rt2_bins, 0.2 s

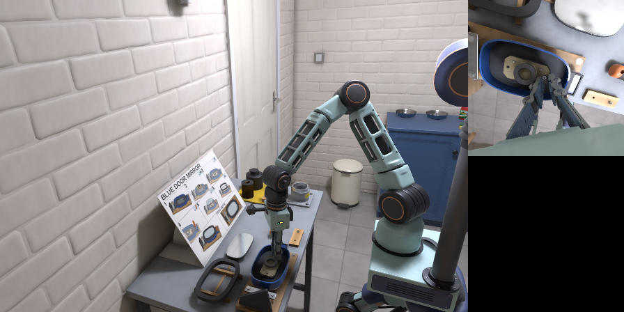R 387 149 868, 0 0 -100, 56 -83 0, 13. Base. Camera 107 967 1601, 42 -82 -40, -90 -43 -6

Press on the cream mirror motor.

0 128 128 128 128 130 134 213 128 128 128
